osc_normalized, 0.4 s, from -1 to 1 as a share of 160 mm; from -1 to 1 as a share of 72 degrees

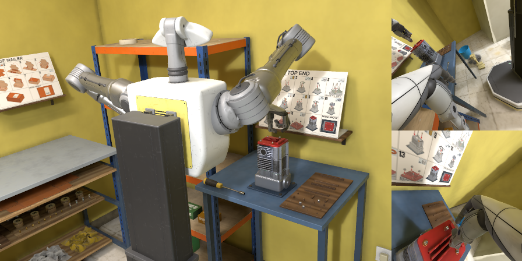R 604 -71 267, -4 -11 -99, 46 -88 8, 5, tips 17 36 123, 18 66 124, 7 47 80, -11 44 71. L 311 360 117, 0 0 -100, -30 95 0, 74, tips 9 10 133, 16 -112 134, 6 -47 81, -11 -43 72. Base. Camera -827 -788 817, 73 61 -31, 62 -78 -8

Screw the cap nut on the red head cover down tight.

[0.016, 0.008, -0.030, 0.008, 0.008, 0.129, 0.90, 0.000, 0.000, 0.000, 0.000, 0.000, 0.000, 0.000, 0.000, 0.000, 0.000, 0.000, 0.000, 0.000, 0.000, 0.000, 0.000, 0.000, 0.000, -0.43, 0.000, 0.000, 0.000, 0.000, 0.000, 0.000, 0.000, 0.000, 0.000, 0.000, 0.000, 0.000, 0.000, 0.000, 0.000]
